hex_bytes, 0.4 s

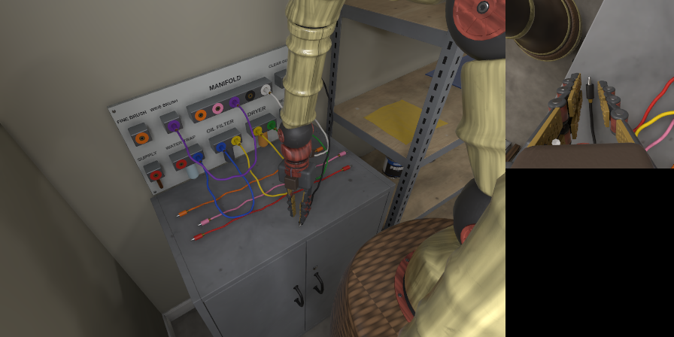R 56 712 551, 1 99 -11, -87 6 49, 23. Base. Camera 781, -8 68 73, 99 11 0

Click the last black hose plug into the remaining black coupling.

7B07FC837800800800D2E800800800
